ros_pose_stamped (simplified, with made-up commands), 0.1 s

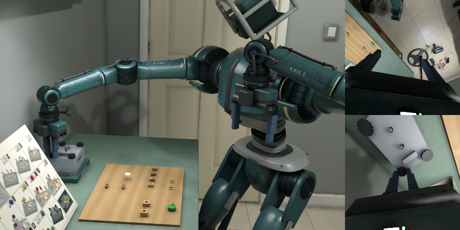R 620 -380 99, 0 -1 -100, -46 89 -1, 22. L 308 249 314, 0 0 -100, 0 100 0, 110. Base. Camera 1094 943 671, -58 -76 -30, -80 59 3
right_pose: {position: {x: 0.6205, y: -0.3800, z: 0.0988}, orientation: {x: 0.236, y: -0.972, z: 0.005, w: 0.001}}
right_gripper: {position: 0.0223}
left_pose: {position: {x: 0.3077, y: 0.2487, z: 0.3140}, orientation: {x: 0.000, y: -1.000, z: 0.000, w: 0.000}}
left_gripper: {position: 0.1100}
base: {forward: 0.0000, left: 0.0000, turn_left: 0.000}

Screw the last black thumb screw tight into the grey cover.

right_pose: {position: {x: 0.6209, y: -0.3840, z: 0.0988}, orientation: {x: -0.032, y: -0.999, z: 0.007, w: -0.002}}
right_gripper: {position: 0.0181}
left_pose: {position: {x: 0.3076, y: 0.2486, z: 0.3141}, orientation: {x: 0.000, y: -1.000, z: 0.000, w: 0.000}}
base: {forward: -0.0001, left: -0.0002, turn_left: 0.000}
